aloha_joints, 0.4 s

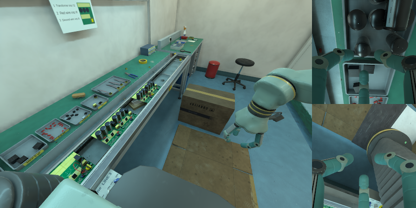R joints 124 31 -129 112 -88 74 48, 418 -162 278, 1 0 -100, -100 6 -1, 41, tips 0 -29 147, 25 14 147, -25 14 147. L joints 105 128 -97 77 -139 114 31, -35 758 167, 0 0 -100, -49 87 0, 40, tips 0 28 146, 24 -14 147, -24 -14 147. Torso joints 356. Base. Head 22 42. Camera 57 34 674, 71 28 -65, 38 -93 1
[1.829, 2.237, -1.697, 1.344, -2.425, 1.995, 0.537, 0.28, 0.000, 0.028, 0.146, 0.024, -0.014, 0.147, -0.024, -0.014, 0.147, 2.156, 0.533, -2.249, 1.952, -1.539, 1.299, 0.841, 0.29, 0.000, -0.029, 0.147, 0.025, 0.014, 0.147, -0.025, 0.014, 0.147, 0.356, 0.000, 0.000, 0.000, 0.385, 0.734]

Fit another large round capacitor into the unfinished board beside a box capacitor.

[1.919, 2.263, -1.762, 1.338, -2.476, 1.975, 0.528, 0.28, 0.000, 0.028, 0.146, 0.025, -0.014, 0.147, -0.024, -0.014, 0.147, 2.156, 0.533, -2.249, 1.953, -1.539, 1.299, 0.841, 0.29, 0.000, -0.029, 0.147, 0.025, 0.014, 0.147, -0.025, 0.015, 0.147, 0.356, 0.000, 0.000, 0.000, 0.384, 0.734]
